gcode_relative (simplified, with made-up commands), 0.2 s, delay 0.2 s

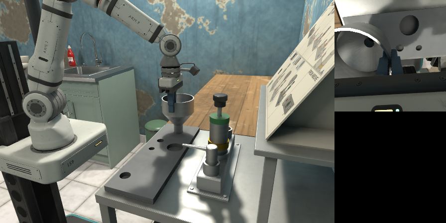R 486 173 141, 0 0 -100, 0 -100 0, 4. Camera 774 -539 417, -37 86 -35, 92 38 -4

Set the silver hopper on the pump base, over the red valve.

G91 G1 X15.3 Y-3.6 Z36.3 A0.0 B0.0 C0.0 S0.3
